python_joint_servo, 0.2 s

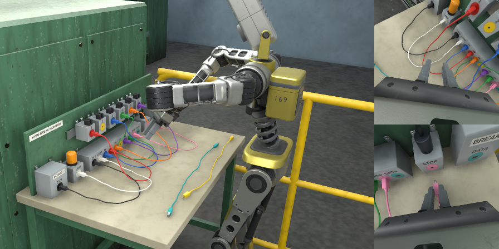R joints 87 28 -126 93 -143 48 -82, 545 -138 44, 59 1 -81, 2 -100 0, 13. L joints 91 52 -108 133 -130 99 -54, 395 255 179, 43 40 -81, 68 -73 0, 29. Torso joints 463. Base. Camera -285 1478 809, 36 -85 -38, -91 -41 6
right.servo_j([1.512, 0.480, -2.200, 1.621, -2.495, 0.834, -1.428])
right.gripper.move(0.013)
left.servo_j([1.592, 0.915, -1.878, 2.322, -2.270, 1.720, -0.950])
left.gripper.move(0.029)
torso.move(0.463)
base.move(0.000, 0.000, 0.000)

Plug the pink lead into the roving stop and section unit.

right.servo_j([1.513, 0.452, -2.196, 1.547, -2.445, 0.796, -1.476])
right.gripper.move(0.000)
left.servo_j([1.592, 0.914, -1.878, 2.321, -2.270, 1.720, -0.950])
